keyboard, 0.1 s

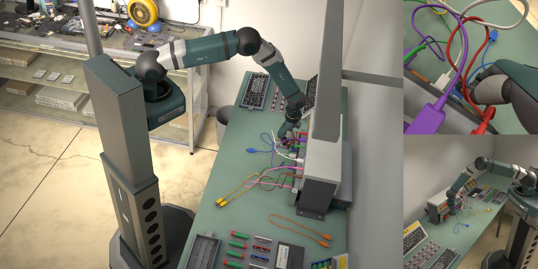R 408 1186 1170, 56 80 -21, -75 60 28, 0, tips 50 57 112, 20 55 123, 5 40 64. Base. Camera 1255, 0 69 72, 100 0 0

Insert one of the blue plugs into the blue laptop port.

> d1 w1
